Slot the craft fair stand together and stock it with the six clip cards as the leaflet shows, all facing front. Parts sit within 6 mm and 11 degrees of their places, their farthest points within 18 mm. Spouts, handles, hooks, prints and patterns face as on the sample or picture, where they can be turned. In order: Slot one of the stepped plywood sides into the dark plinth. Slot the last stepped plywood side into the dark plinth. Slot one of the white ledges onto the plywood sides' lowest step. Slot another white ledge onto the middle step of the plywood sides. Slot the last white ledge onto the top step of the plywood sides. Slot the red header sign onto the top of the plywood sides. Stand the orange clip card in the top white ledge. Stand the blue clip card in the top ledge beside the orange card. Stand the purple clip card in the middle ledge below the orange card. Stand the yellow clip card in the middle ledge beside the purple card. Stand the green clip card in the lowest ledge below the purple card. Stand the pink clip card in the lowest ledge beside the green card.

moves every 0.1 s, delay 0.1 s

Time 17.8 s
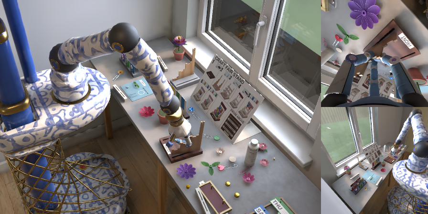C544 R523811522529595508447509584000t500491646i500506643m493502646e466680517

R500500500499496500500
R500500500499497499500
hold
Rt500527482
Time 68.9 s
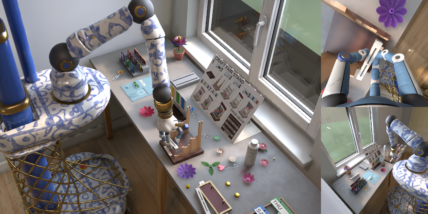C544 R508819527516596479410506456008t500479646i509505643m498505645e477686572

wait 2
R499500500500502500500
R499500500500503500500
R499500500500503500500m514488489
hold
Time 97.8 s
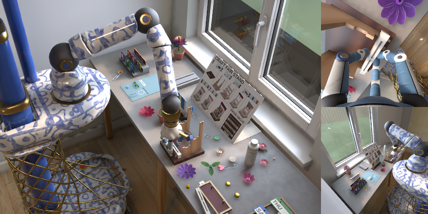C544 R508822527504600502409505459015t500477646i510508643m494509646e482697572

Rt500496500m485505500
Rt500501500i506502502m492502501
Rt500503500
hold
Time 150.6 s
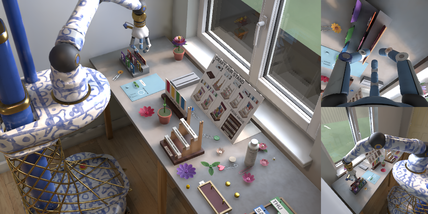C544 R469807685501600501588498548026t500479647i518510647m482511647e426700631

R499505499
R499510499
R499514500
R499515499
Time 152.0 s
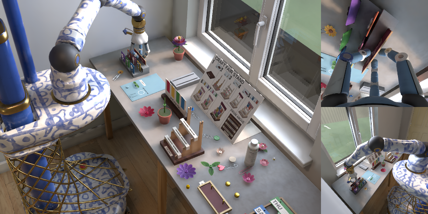C544 R468816685501600501588498548021t500482647i516509647m484509647e427706632

Rt500505500i495497500m505497500
Rt500505500i495497500m505497500
Rt500505500i495497500m505497500
Rt500501500i495497500m505497500
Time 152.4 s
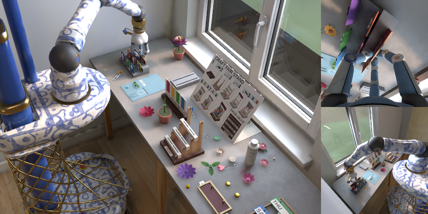C544 R468816685501600501588498548008t500488647i511506647m490506647e427706632

Ri494496499m500499499
Rt500506497i495496497m505496497
Rt500513494i490493493m511493493
Rt500517491i484490487m518489487
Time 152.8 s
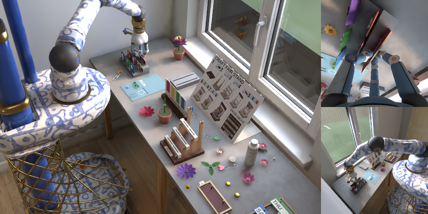C544 R468816685501600501588498548003t500488647i506504647m492505647e427705632

Rt500517491i483489486m518489487
hold
hold
R500498500i484489488
R500495500
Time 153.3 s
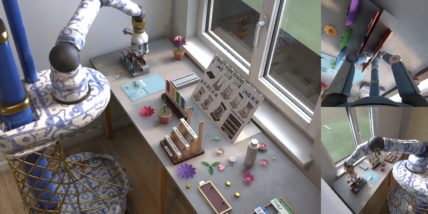C544 R468816685501600501588499548000t500490647i505504646m494504646e427706632

R501487499
R502479495501500499500
R506471484503500497500
R511466473505500496500
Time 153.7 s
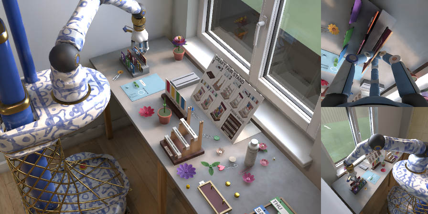C544 R468810684502600502588498548000t500490647i505504646m494504646e426701631

R514463466506500495500
R515462464506501494500e493452474
R515462463506501493500
R515463463506500494500
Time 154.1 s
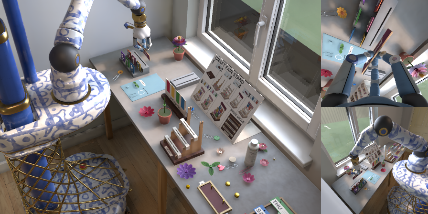C544 R474795671509599511587486547000t500490647i505504646m494504646e424680621

R516464462505500494500
R516466461505501494500
R517469460504501494500
R518472458503501495500
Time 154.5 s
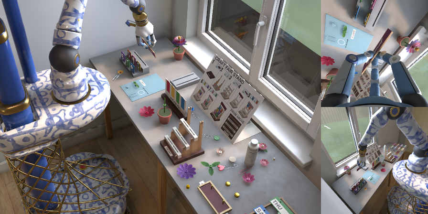C544 R481779655519596520586474545000t500490647i505504646m494504646e424663606

R519476456502501495500
R520479454501501496500
R521483453500500496500
R521487453498501496500
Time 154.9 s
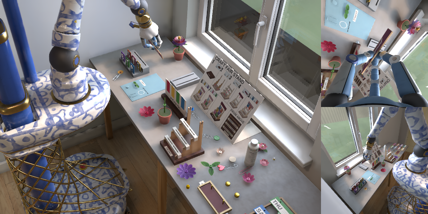C544 R490768636527593524584465542000t500490647i505504646m494504646e425653590

R521492452497501497500
R521495452496501497500
R522498451496502498500
R522500451496502499500
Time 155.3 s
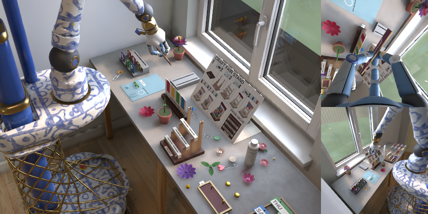C544 R500764612532592520582462543000t500490647i505504646m494504646e428648577

R522501451495501500500e511501492
R522501451495501501500e513503494
R522501451496501503500e516504493
R523501450496501504500
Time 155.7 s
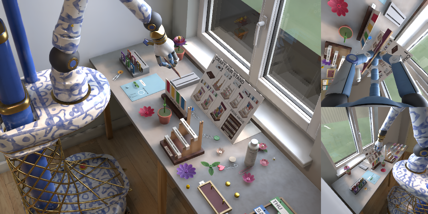C544 R510765591532594514583466544000t500490647i505504646m494504646e434649573

R523502451496501505500
R523502451496501507500
R523502451496501508500
R523502451496501509500
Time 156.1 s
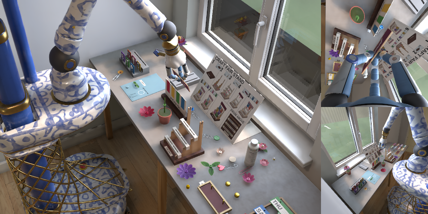C544 R518765572525597509586474544000t500490647i505504646m494504646e442652571

R523502451496500511500
R523504452496500511500
R521508455497501511500
R517513463498501509500
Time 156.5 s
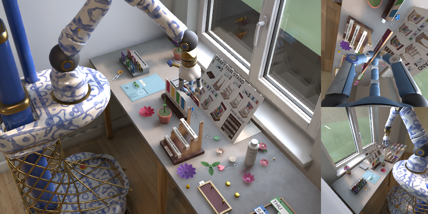C544 R528767550509600503589490545000t500490647i505504646m494504646e456661567

R511517478498500505500
R504518493
R500511500
hold
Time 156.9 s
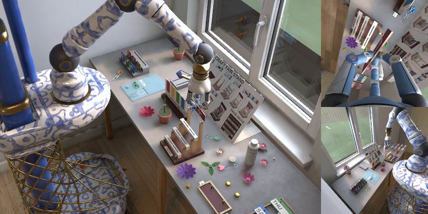C544 R533773540500600501589500545000t500490647i505504646m494504646e467670563

hold
hold
hold
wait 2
R500500500499500501500
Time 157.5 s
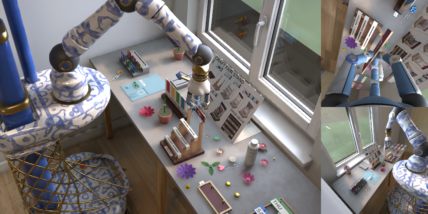C544 R533774540500600501589499545000t500490647i505504646m494504646e467670564

R500501500
R500502501498500502500
R500502501498499502500
R501503501
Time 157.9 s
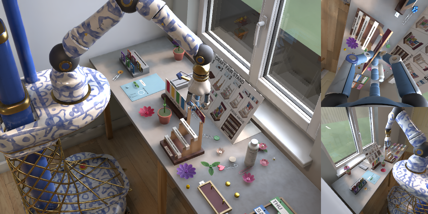C544 R533775540498600499589502545000t500490647i505504646m494504646e468671564

R500504500
R500505500
R500505500
R500505500
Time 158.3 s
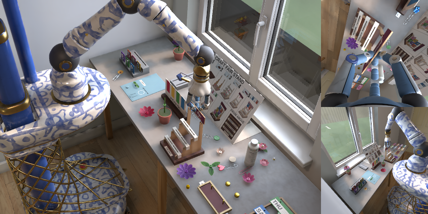C544 R533777540498600498589503545000t500490647i505504646m494504646e469672565

R500505500e503504504
R500505500
R500506500
R500507500
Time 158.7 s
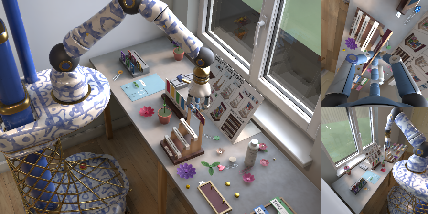C544 R533779540498600498589503545000t500491647i505504646m494504646e470674566

R500508500
R500508500
R500508499
hold
